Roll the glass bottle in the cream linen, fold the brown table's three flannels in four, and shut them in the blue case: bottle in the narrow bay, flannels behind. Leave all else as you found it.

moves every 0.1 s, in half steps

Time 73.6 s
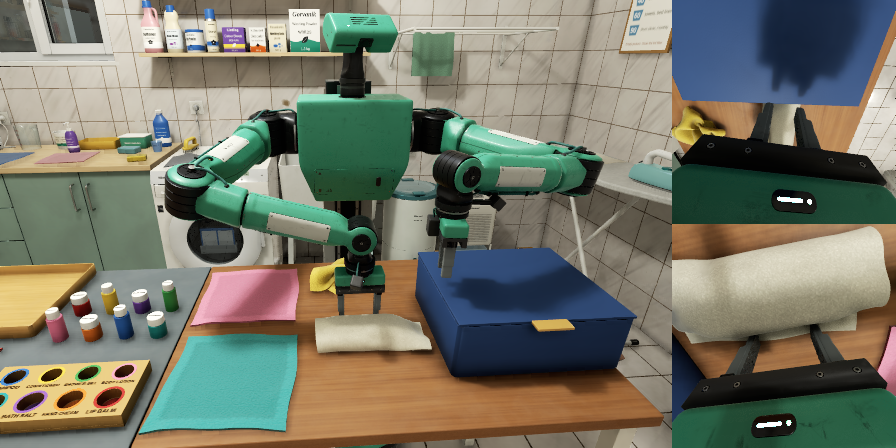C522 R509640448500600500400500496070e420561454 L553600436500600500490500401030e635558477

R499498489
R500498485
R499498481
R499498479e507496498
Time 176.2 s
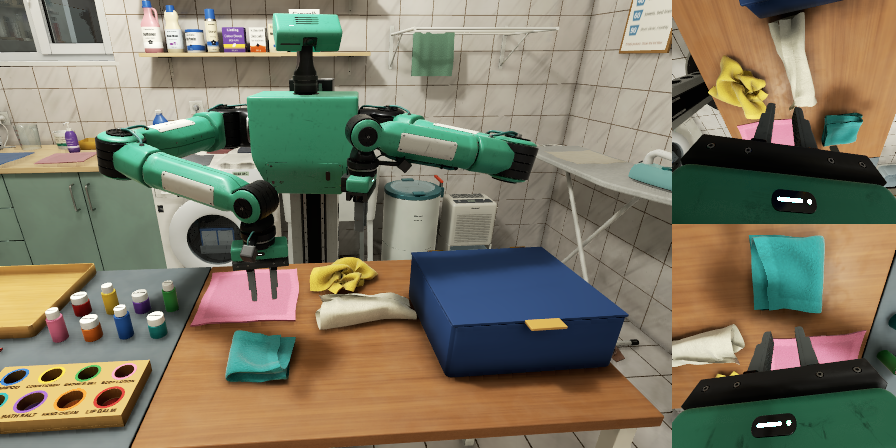C522 R456615435500600500401500484030e376546477 L509587467499600500473500404024e600552483

B474447536
B475451533
B478457529
B482465523
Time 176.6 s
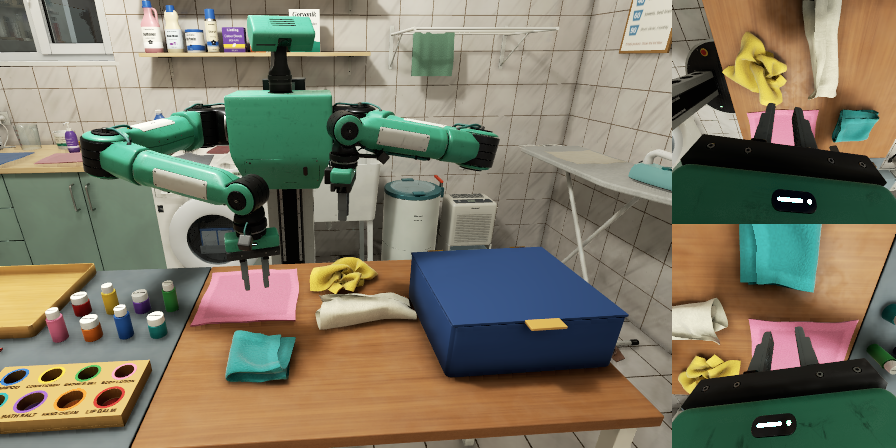C522 R451615444501600500403501475030e367546480 L501587481500600500482500402024e588552509

B488476516
B494488508
hold
hold
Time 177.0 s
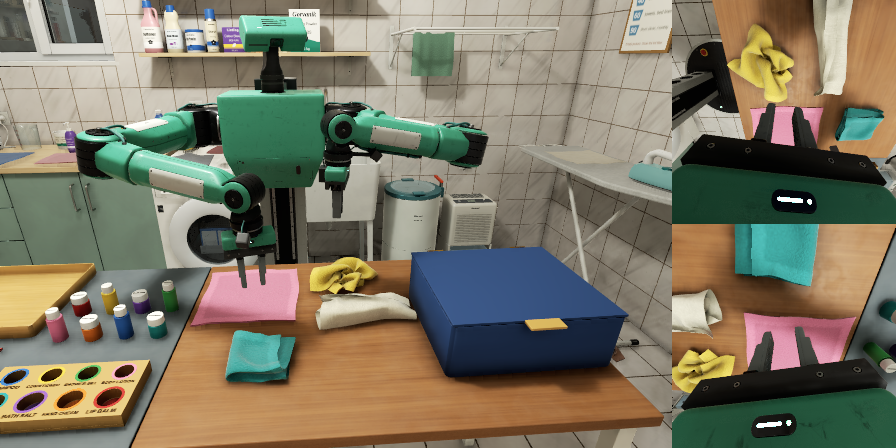C522 R449615447500600500404501472030e363546480 L498587486500600500485500401024e584552516

hold
hold
hold
hold
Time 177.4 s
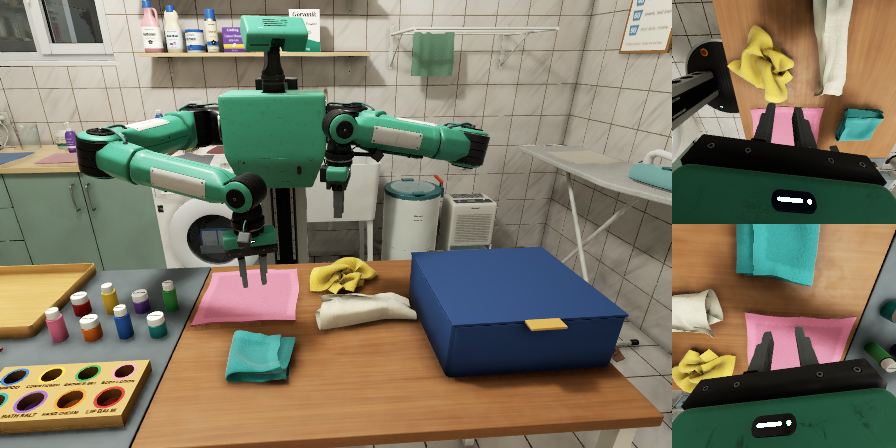C522 R449615447500600500404500472030e363546480 L498587486500600500485500401024e584552516

hold
hold
hold
R497498503500500500514 L497498503500502500520
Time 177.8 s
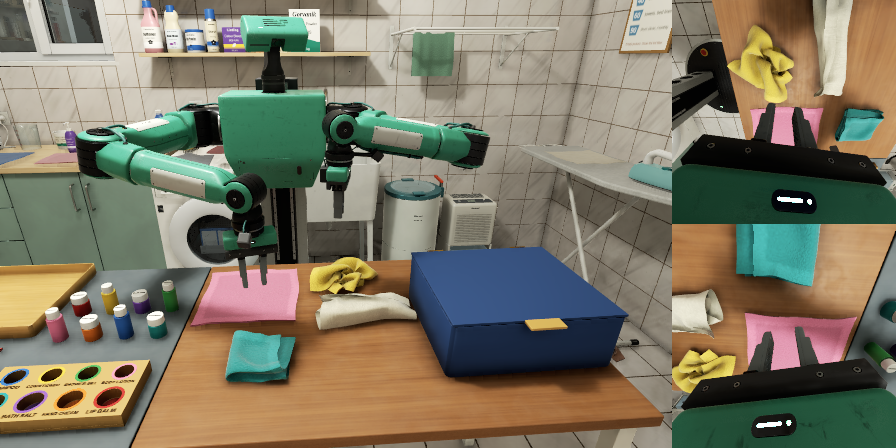C522 R449615447500600500404500472030e363546480 L498587486499600500484500401025e584552516

R489498510500496500500 L497500503500510500500
R479498517500490500500 L495502505500518500500
R469498525500484500500 L492502506500526500500
R462496527500482500500 L492504506498534499500
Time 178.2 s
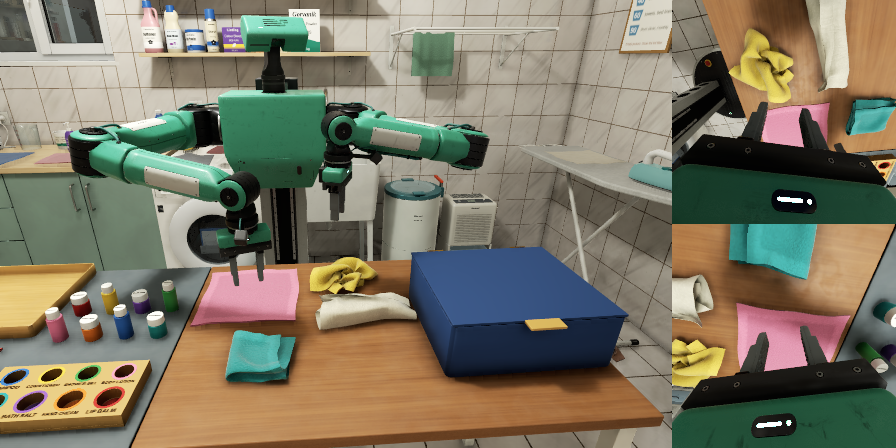C522 R444615451500600500407500464044e359546482 L497588486500600500469500405044e584553516

R461496529500482500500 L490506508498536499500
R463498529500480500500 L490506508500536500500
R463498529500480500500 L490506508500536500500
R465498530500482500500 L492508508500536500500
